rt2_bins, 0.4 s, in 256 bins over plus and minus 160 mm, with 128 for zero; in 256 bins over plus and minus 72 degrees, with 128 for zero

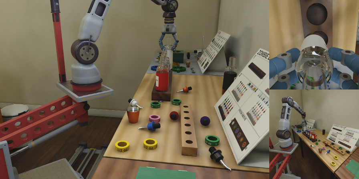R 826 -94 191, 2 1 -100, -67 75 -1, 38, tips 19 -27 145, 18 28 145, -18 28 146, -18 -27 146. Base. Camera -188 -1155 400, 55 77 -31, 81 -58 -1

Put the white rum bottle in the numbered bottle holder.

0 125 135 126 129 129 131 207 128 128 128 128 128 128 128 128 128 128 128 128 128 128 128
